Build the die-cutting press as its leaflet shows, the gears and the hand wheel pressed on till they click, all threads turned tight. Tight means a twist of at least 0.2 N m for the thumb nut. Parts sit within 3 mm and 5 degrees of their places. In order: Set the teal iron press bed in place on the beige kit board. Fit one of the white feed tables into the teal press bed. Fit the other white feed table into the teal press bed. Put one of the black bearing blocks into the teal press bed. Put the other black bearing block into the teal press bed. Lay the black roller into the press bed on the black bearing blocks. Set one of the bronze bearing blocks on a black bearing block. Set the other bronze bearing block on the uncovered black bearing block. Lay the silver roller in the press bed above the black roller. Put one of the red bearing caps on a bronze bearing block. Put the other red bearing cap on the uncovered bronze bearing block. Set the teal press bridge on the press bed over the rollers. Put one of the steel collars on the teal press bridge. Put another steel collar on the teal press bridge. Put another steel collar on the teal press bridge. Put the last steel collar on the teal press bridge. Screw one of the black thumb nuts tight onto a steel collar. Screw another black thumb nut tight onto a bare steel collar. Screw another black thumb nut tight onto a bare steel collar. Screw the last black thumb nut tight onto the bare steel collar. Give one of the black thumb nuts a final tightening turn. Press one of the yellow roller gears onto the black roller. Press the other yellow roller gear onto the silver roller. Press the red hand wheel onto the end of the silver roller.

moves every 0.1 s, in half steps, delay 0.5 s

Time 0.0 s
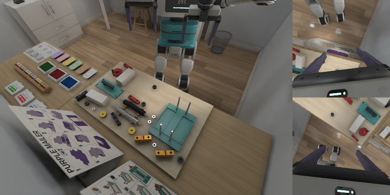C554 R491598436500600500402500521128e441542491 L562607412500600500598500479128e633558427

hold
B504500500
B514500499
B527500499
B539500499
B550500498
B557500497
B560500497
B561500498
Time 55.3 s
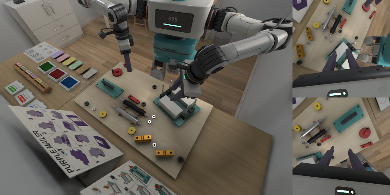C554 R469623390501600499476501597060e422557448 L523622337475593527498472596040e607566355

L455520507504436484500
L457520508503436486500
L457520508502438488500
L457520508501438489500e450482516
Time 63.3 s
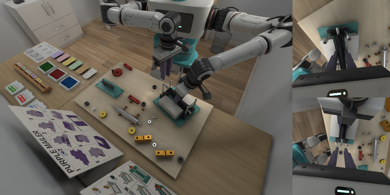C554 R519625369500600500421500439024e457564411 L535648348485597520421500438029e615564357

R500554500
R500534500
R502516501
hold
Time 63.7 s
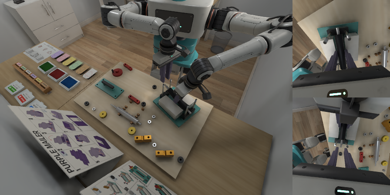C554 R519631368500600500421500439024e457566411 L535648348485597520421500439029e615564357

R502504501502500501476
hold
hold
hold
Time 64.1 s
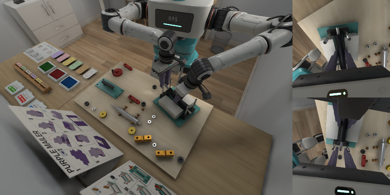C554 R518641368500600500421500439024e456571410 L535648348485597520421500439029e615563357

R498504499 L503494504
hold
hold
R498502499
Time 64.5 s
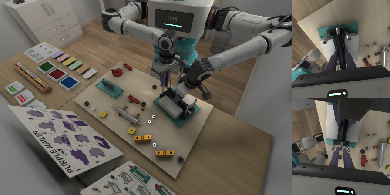C554 R519641368500600500421500438011e456571410 L535648348484597519422500438029e615563357

hold
hold
L501498503502502501513
hold
hold
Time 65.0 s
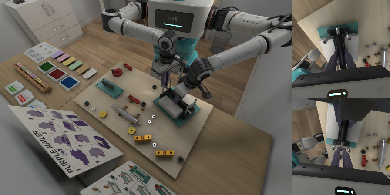C554 R519642369500600500421500438011e456571410 L535648348485597519422500438029e615563357

hold
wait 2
R500500500497502498500 L502488501
R499508502494502494500 L500464500
R498516503489500491500 L498432495
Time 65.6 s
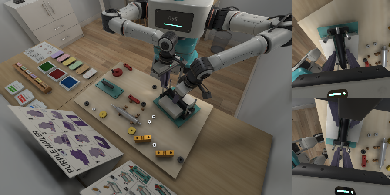C554 R518642369500600500421500438011e456571410 L535647348485597519421500438042e615563357

R498524503487500490500 L496402486
R499526506488500489500 L488400461492506498540
R499528506486500488500 L472424423479518497540
R500526504487500490500 L462462392465528497540
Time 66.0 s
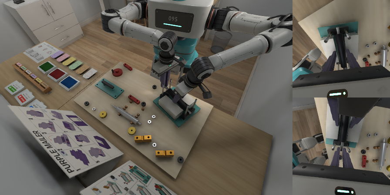C554 R518643369501600499421500439011e455571410 L535646349485597520421500439042e615563357

R498522503489500491500 L459498376456534493540e429488497
R499518502491500492500 L459518369451538489540
R499516502492498493500 L458524366449538485540
R499510502496498495500 L458526366448538482519
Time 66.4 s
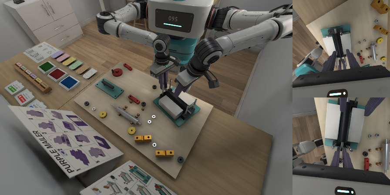C554 R518649370508599489421500439011e448575413 L533626342486598515419497442042e614556359

L459526365450538479500
L461540377457532478500
L468566402466524483500
L478574433476516489500
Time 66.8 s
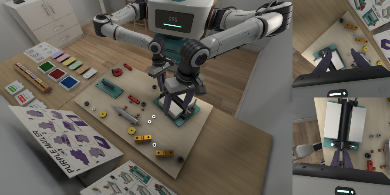C554 R518654370515597480421499439011e442579417 L524625315492599487406488467091e598554358

L489564466
L495542488
L499520497
hold
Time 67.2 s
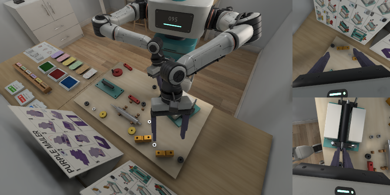C554 R518654370517596478421500439011e440580418 L515633288499590457400497495099e580561357

hold
hold
hold
R501508503502500501513 L500518500
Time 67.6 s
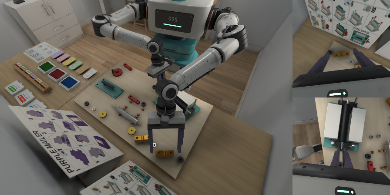C554 R518654370517596478421500439011e440580418 L513644282500587450400500500099e574570356

L500536500
L500552500
R498504503 L501556498
R490488506 L501546498
R476466510502500501540 L500528500498500499460
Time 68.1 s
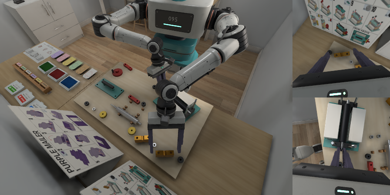C554 R518654370517596478421500439011e440580418 L513644282500587450400500500099e574570356

R451454523502500501540 L499512502498500499460
R431454533500500500540 L499506502500500500460
R438464529500500500535 L500500500
R456476521e471486536 L500498500500500500460
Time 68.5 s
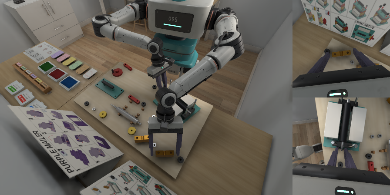C554 R518654370517596478421500439024e440580418 L513656282500587450400500500099e573575356

R478490511e488486518 L500498500500500500490
R494498503e497494505 L500498500500500500490
L500498500500500500490
hold
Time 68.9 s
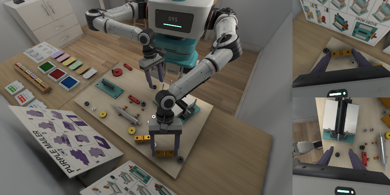C554 R506645376517596478421500439064e431576426 L513659282500586450400500500079e572577356

hold
hold
hold
hold
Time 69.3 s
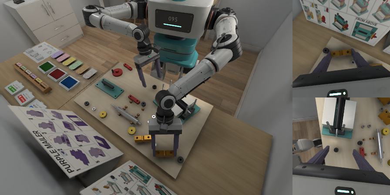C554 R502643378516596479421500439100e427574432 L513659282500586450400500500079e572577356

hold
L501496498
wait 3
R500476500 L501474503e507476504
R498450495 L506448510
R495424476500502500500 L523426533502488501500
